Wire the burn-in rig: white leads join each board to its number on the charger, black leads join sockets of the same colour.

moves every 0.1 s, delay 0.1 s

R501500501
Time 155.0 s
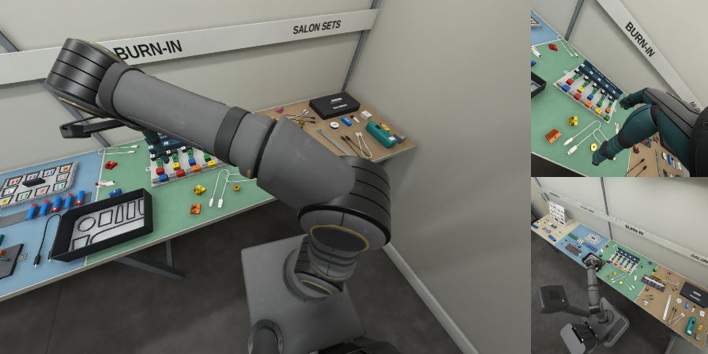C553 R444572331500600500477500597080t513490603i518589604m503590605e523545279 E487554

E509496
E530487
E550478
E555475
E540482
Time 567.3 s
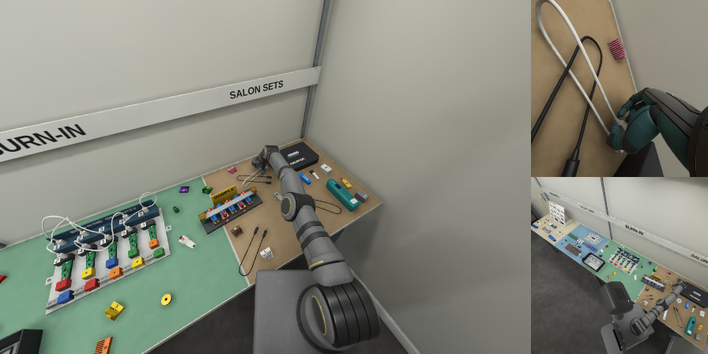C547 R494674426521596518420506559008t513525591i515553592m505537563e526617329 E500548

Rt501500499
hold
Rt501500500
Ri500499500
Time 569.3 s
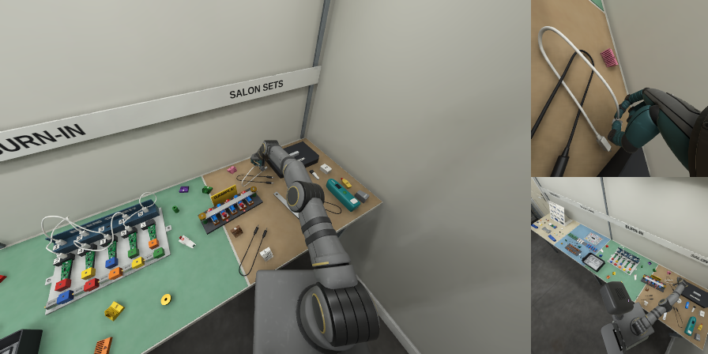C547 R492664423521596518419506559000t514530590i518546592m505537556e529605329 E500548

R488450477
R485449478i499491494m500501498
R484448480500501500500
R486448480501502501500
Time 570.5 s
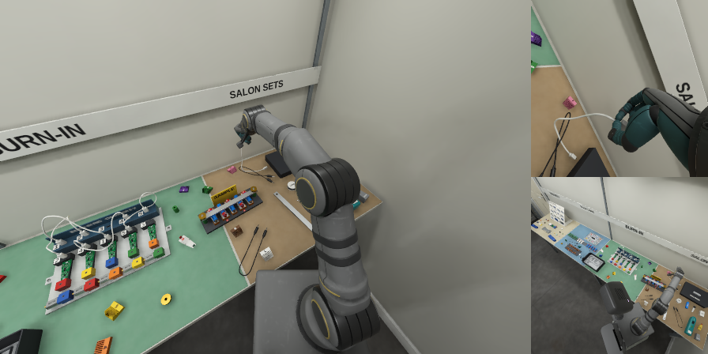C547 R480608403513595527435488575000t515531590i516544592m505538553e527560304 E500548

R499443492507513507500
R501443494507513507500
R504444497506510506500
R505447499505507504500
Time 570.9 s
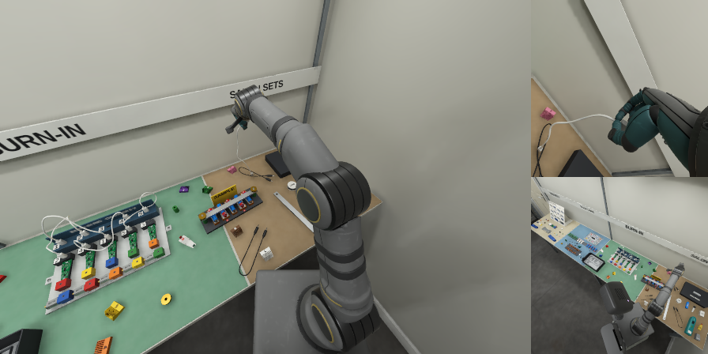C547 R479588400510594533449476583000t515531590i516544592m505538553e526555296 E500548

R505453500503504502500
R504462500
R503475500
R502487500
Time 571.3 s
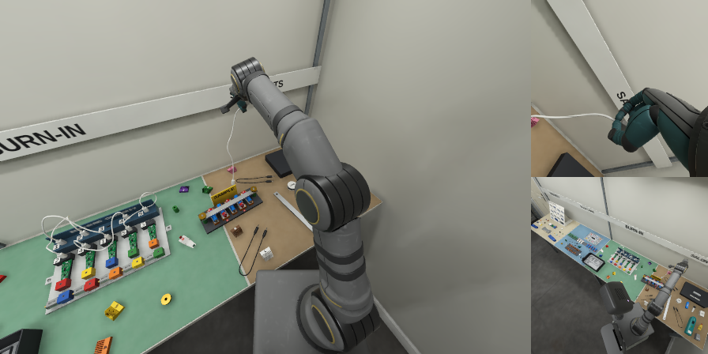C547 R481572400509593536454472584000t515531590i516544592m505538553e526555295 E500548

hold
hold
hold
hold
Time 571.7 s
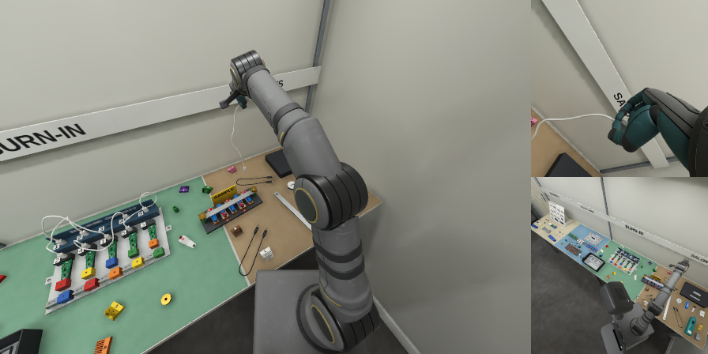C547 R481570400509593536454472584000t515531590i516544592m505538553e525556296 E500548

hold
R502500501
hold
hold
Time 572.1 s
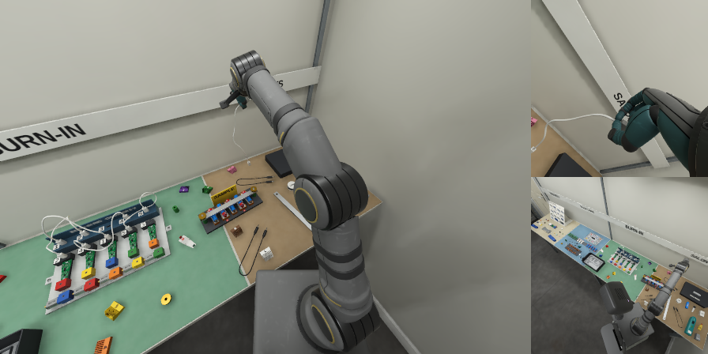C547 R481570400509593536454472584000t515531590i516544592m505538553e526556296 E500548

hold
hold
hold
hold
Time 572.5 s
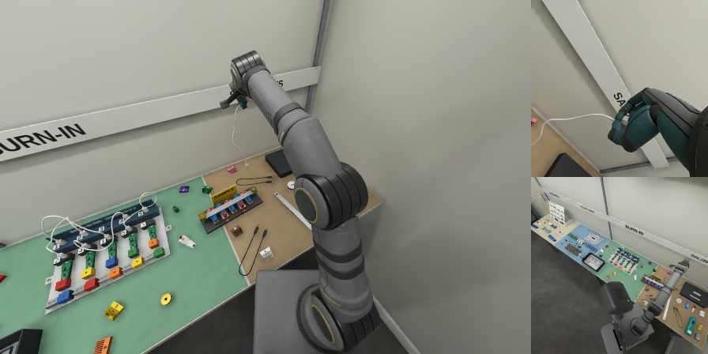C547 R481570400509593536454472584000t515531590i516544592m505538553e526556296 E500548

hold
hold
hold
hold
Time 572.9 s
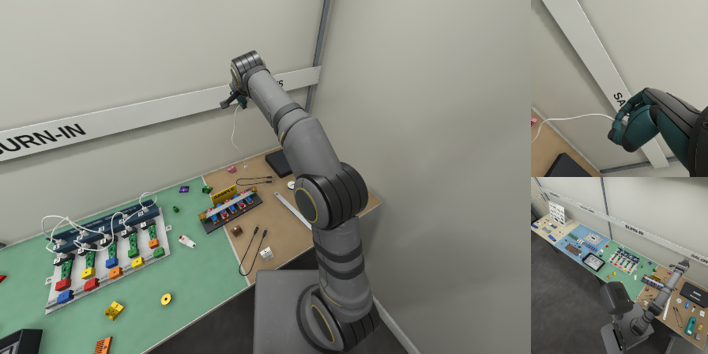C547 R481570400509593536454472584000t515531590i516544592m505538553e526556296 E500548

hold
hold
hold
hold
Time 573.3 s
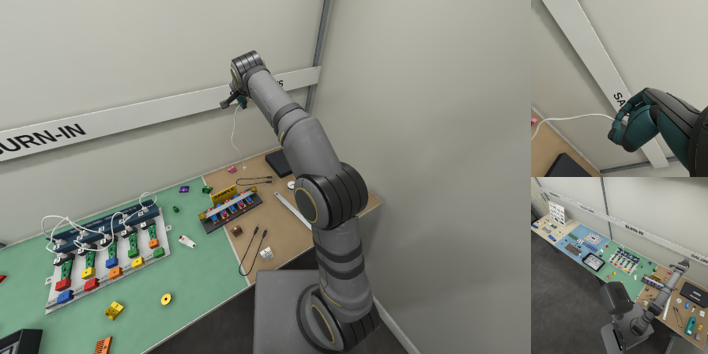C547 R481570400509593536454472584000t515531590i516544592m505538553e526556296 E500548

hold
hold
hold
hold
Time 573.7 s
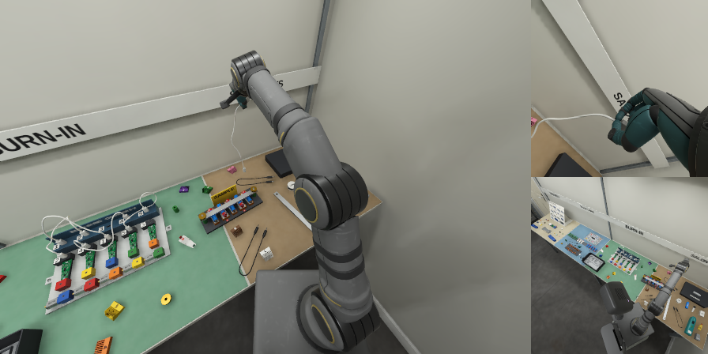C547 R481570400509593536454472584000t515531590i516544592m505538553e526556296 E500548

hold
hold
hold
hold
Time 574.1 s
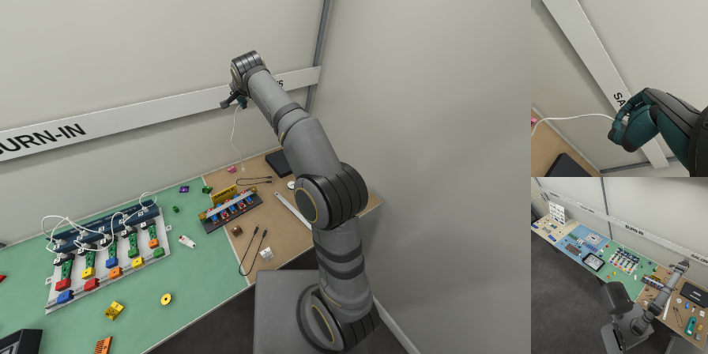C547 R481570400509593536454472584000t515531590i516544592m505538553e526556296 E500548

hold
hold
hold
hold
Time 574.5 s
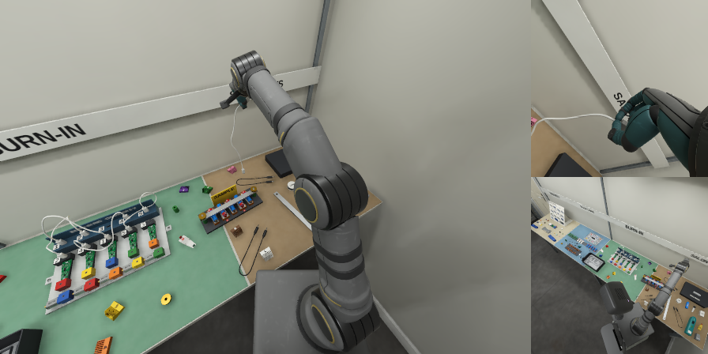C547 R481570400509593536454472584000t515531590i516544592m505538553e526556296 E500548

hold
hold
hold
hold
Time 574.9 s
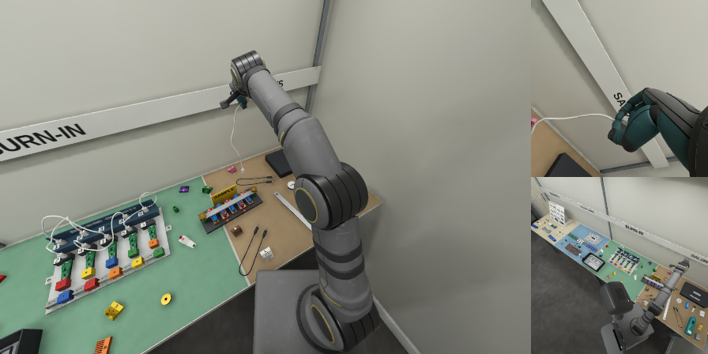C547 R481570400509593536454472584000t515531590i516544592m505538553e526556296 E500548

hold
hold
hold
hold
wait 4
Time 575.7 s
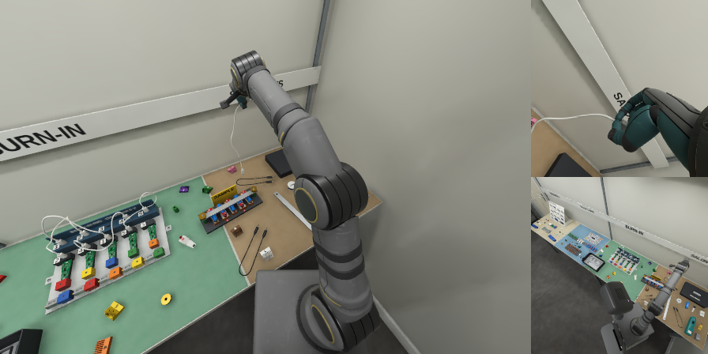C547 R481570400509593536454472584000t515531590i516544592m505538553e526556296 E500548

hold
hold
hold
hold
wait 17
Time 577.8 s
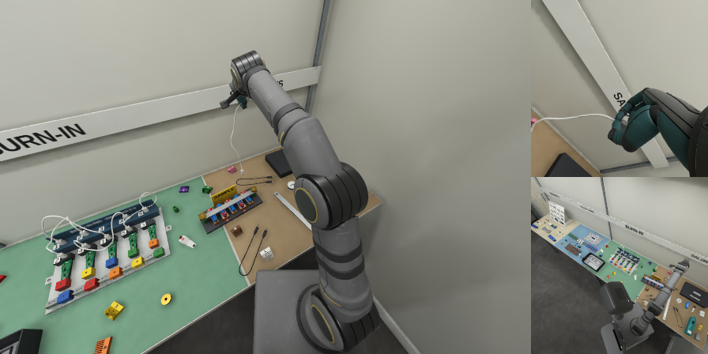C547 R481570400509593536454472584000t515531590i516544592m505538553e526556296 E500548

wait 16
R509499494499504501500
R518499488499507501500
R529499479499512501500
R534500474498515501500
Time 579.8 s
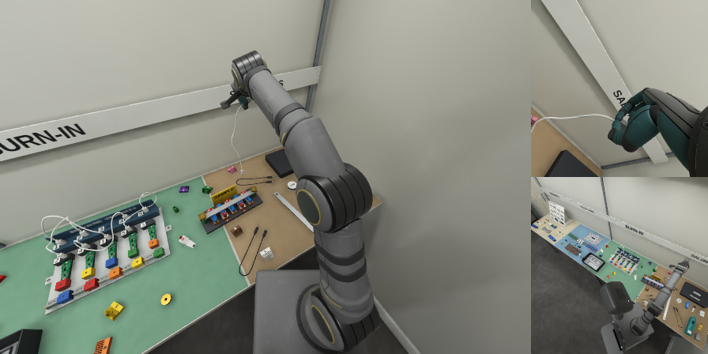C547 R483570399510593535457472586000t515531590i516544592m505538553e527554293 E500548

R532501472497518502500
R527502473497520502500
R519504472497521502500
R514505468497520502500
